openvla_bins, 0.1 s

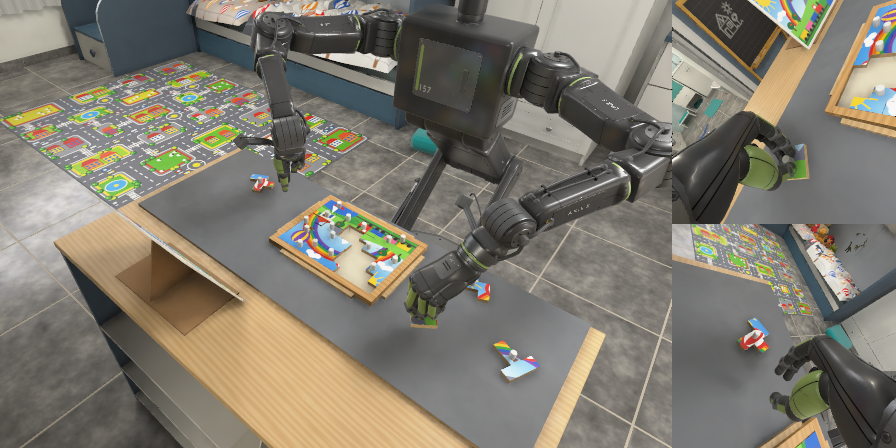R -130 -106 1137, -3 77 64, -11 -64 76, 23, tips 15 28 124, 24 65 125, 7 65 125, -10 40 66, -21 39 59. L 164 156 827, -3 77 64, 96 -15 22, 5, tips 15 -36 124, 24 -56 125, 6 -56 126, -10 -40 64, -21 -39 57. Base. Camera 732, 3 -76 -65

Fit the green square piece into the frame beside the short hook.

116 120 137 129 118 119 61 128 128 128 128 128 128 128 128 128 128 128 128 128 128 128 120 118 140 128 116 119 0 128 128 128 128 128 128 128 128 128 128 128 128 128 128 128 128 128 128
